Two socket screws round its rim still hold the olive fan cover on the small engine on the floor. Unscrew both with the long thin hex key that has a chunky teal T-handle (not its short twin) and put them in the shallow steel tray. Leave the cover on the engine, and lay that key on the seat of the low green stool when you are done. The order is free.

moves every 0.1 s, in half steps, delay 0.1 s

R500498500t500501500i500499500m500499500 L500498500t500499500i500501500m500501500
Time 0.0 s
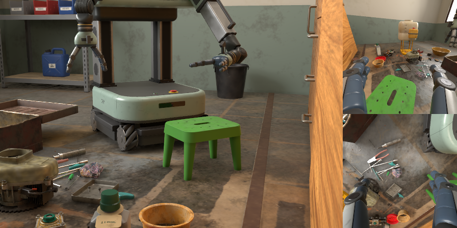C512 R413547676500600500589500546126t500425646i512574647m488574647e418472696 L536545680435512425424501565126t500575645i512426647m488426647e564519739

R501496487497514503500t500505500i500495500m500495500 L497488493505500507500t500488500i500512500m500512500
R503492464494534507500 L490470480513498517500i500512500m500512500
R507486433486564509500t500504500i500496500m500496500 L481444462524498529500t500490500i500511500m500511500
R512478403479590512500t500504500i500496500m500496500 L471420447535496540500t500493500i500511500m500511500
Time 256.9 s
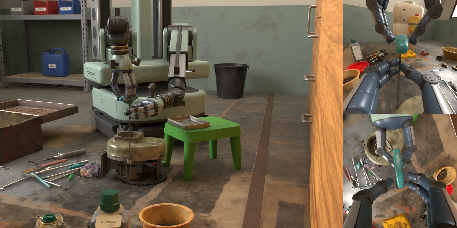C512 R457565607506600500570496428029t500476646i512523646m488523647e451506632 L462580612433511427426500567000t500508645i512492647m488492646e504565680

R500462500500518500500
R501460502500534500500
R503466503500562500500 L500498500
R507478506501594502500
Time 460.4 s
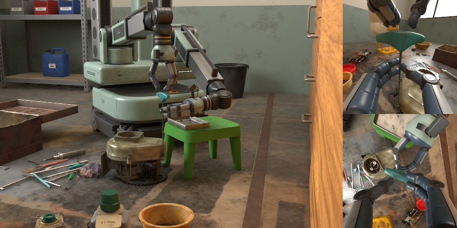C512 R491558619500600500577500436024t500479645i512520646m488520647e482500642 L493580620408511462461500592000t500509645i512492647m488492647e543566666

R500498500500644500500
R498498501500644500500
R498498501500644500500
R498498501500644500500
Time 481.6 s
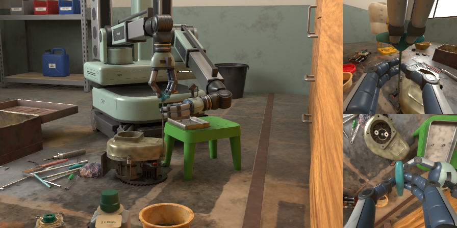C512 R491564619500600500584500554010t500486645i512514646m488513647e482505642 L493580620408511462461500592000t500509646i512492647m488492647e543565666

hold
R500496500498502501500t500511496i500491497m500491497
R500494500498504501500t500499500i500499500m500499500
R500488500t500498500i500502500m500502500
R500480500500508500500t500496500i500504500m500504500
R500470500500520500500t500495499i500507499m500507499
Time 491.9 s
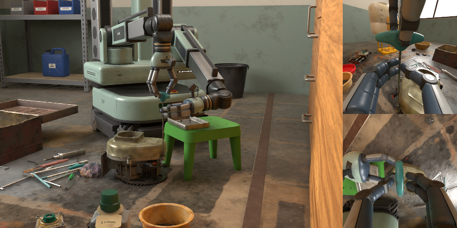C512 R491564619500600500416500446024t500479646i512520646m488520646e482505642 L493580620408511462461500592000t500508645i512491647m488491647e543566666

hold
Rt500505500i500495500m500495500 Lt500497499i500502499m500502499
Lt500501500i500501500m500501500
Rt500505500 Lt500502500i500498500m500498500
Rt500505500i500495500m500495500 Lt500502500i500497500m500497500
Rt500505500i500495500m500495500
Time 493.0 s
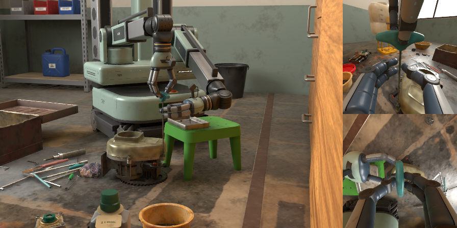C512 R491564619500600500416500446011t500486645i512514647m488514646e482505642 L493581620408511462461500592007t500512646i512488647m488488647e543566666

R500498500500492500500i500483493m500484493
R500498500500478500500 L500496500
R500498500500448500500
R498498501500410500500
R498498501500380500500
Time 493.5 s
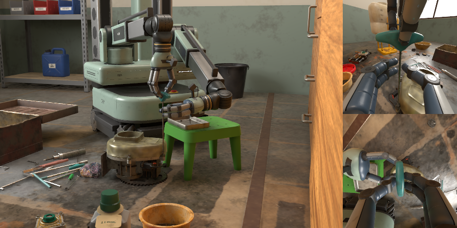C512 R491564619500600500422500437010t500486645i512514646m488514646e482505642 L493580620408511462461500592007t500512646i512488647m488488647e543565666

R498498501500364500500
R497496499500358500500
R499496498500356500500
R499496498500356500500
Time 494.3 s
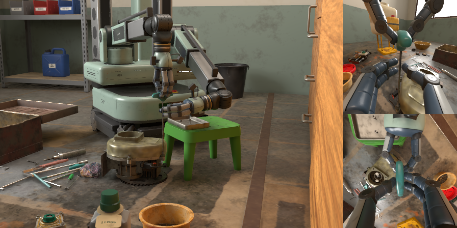C512 R491564619500600500567500426010t500486645i512514646m488514646e482505642 L493580620408511462461500592007t500512646i512488647m488488647e543565666

R502498499500354500500
R502498499500356500500
R502498499500356500500
R502498499500372500500
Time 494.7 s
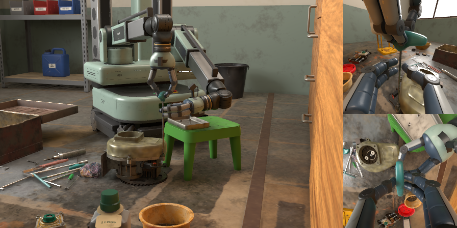C512 R491564619500600500600500499010t500486645i512514646m488514646e482505642 L493580620408511462461500592007t500512646i512488647m488488647e543565666

R503498501500400500500
R503496501500436500500
R501496502500466500500
hold
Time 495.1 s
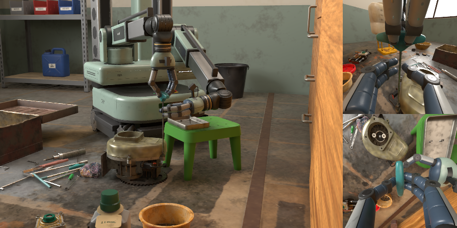C512 R491564619500600500587500549010t500486645i512514646m488514646e482505642 L493580620408511462461500592007t500512646i512488647m488488647e543565666

R500498500
hold
hold
Lt500495500i500505500m500505500
hold
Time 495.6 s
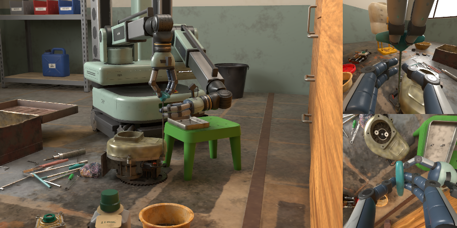C512 R491564619500600500584499554010t500486645i512514646m488514646e482505642 L493580620408511462461500592006t500512646i512489647m488489647e543565666

Lt500494500i500505500m500505500
Lt500498499i500501499m500501499
Lt500495497i500503498m500504498
Lt500494497i500505498m500505498
Lm500505498
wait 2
R500496500498502501500t500511496i500491497m500492497
R500494500498504501500t500499500i500499500m500499500
R500488500500506500500t500498500i500502500m500502500
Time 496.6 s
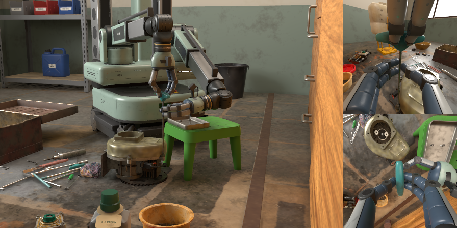C512 R491564619500600500584500554011t500486645i512514646m488514646e482505642 L493580620408511462461500592001t500509646i512492647m488491647e543565666

R500480500500508500500t500496500i500504500m500504500
R500470500500520500500t500495500i500506500m500506500
R500464500500538500500t500495500i500505500m500505500
R500468500500572500500i500503500m500503500
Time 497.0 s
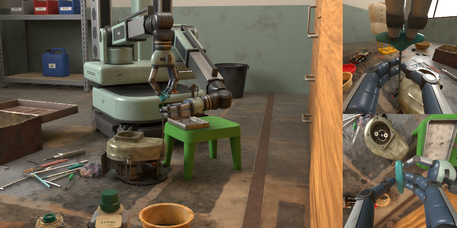C512 R491561619500600500588500547021t500481646i512519647m488519647e482502642 L493580620408511462461500592001t500509646i512492647m488492647e543565666

R499478503500604500500m500501500
R499488503500628500500
R498494501500638500500
R500496500500642500500
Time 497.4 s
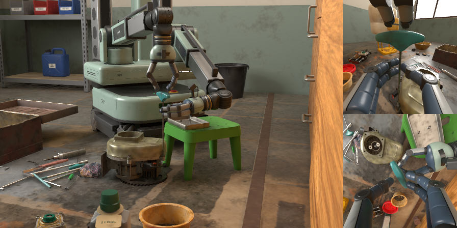C512 R491557619500600500600500491025t500478646i512521647m488521647e482500642 L493580620408511462461500592001t500509646i512492647m488492647e543565666

R500498500500644500500
R498498501500644500500
R499498503500644500500
R499498503500644500500
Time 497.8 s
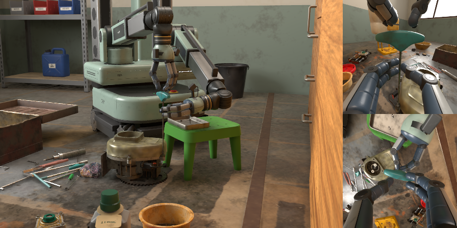C512 R491557619500600500570500429025t500478646i512521647m488521647e482499642 L493580620408511462461500592001t500509646i512492647m488492647e543565666

R501498502500644500500
R500498500500644500500
R500498500500642500500
R498498501500642500500
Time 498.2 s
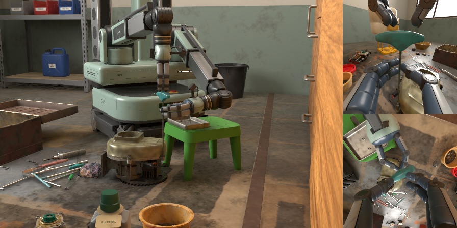C512 R491557619500600500496500400025t500478646i512521647m488521647e482499642 L493580620408511462461500592001t500509646i512492647m488492647e543565666

R498502501500638500500
R500514500500610500500
R500526500500576500500
R500532500500544500500
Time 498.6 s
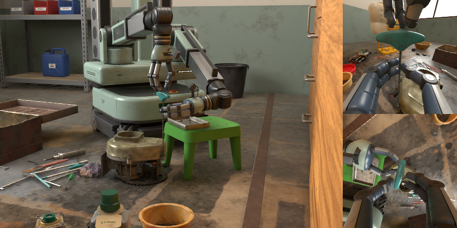C512 R491558619500600500428500430025t500478646i512521647m488521647e482500642 L493580620408511462461500592001t500509646i512492647m488492647e543565666

R501532502
R501522502500510500500
hold
hold
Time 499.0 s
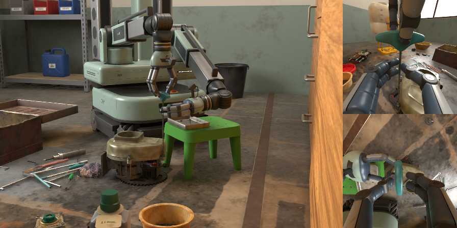C512 R491563619500600500416500446025t500478646i512521647m488521647e482505642 L493580620408511462461500592001t500509646i512492647m488492647e543565666

hold
hold
Rt500506500i500495500m500495500 Lt500497499i500502499m500502499
Lt500501500i500501500m500501500
Rt500506500i500495500m500495500 Lt500502500i500498500m500498500
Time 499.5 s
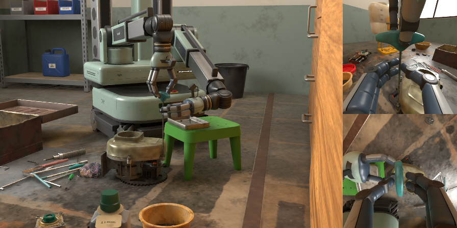C512 R491564619500600500416500446018t500482646i512518647m488517647e482505642 L493580620408511462461500592002t500510646i512491647m488491647e543565666

Rt500506500i500494500m500495500 Lt500503500i500497500m500497500
Rt500501500i500494500m500495500
Rt500502499i500498499m500499499 Li500498500
Rt500510495i500494497m500494497
Rt500519491i500489495m500489495
Rt500523489i500484493m500484494
Rt500521490m500484494
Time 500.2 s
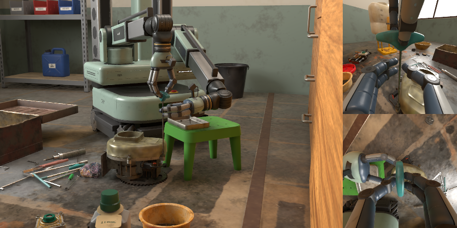C512 R491564619500600500416500446011t500486645i512514647m488514646e482505642 L493580620408511462461500592008t500513646i512488647m488488647e543565666

R500498500500492500500
R500498500500478500500
R499498498500448500500
R499498498500412500500
R497496499500382500500
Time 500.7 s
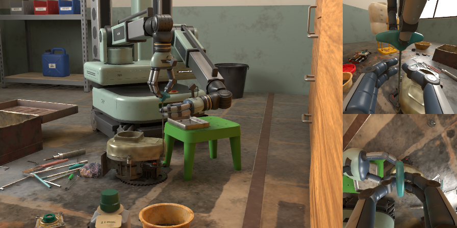C512 R491564619500600500422500437010t500486645i512514647m488514646e482505642 L493580620408511462461500592008t500513646i512488647m488488647e543565666

R498496501500366500500
R500496500499360498500
R500498500499358498500
R499498498500358500500
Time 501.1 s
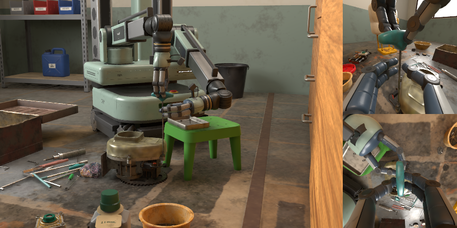C512 R491564619500600500481500402010t500486645i512514647m488514646e482505642 L493580620408511462461500592008t500513646i512488647m488488647e543565666

R500498500500358500500
R502498499500358500500
R502498499500358500500
R502498499500358500500
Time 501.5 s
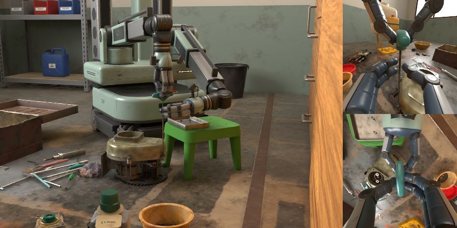C512 R491564619500600500565500424010t500486645i512514646m488514646e482505642 L493580620408511462461500592008t500513646i512488647m488488647e543565666

R502498499500358500500
R503498501500358500500
R503498501500358500500
R503496501500358500500
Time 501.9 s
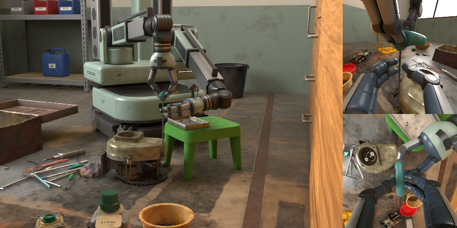C512 R491564619501600500599499485010t500486645i512514646m488514646e482505642 L493580620408511462461500592008t500513646i512488647m488488647e543565666

R503496501498358501500
R503496501498374501500
R501498502498402501500
R501498502501436502500
